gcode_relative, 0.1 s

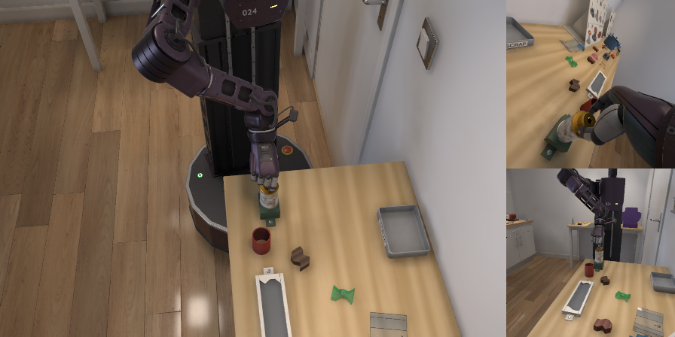R 472 -103 123, -1 0 -100, 98 -22 -1, 11, tips 14 23 104, 13 58 104, 6 36 57, -8 34 51, -17 33 47. Base. Camera 1114 -356 1146, -55 18 -81, 33 94 -1

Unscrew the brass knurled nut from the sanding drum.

G91 G1 X0.2 Y-0.3 Z0.1 A-0.2 B-0.1 C11.5 S0.0
M100 (index) 0.0 -1.0 0.1
M100 (little) -0.2 0.1 -1.2
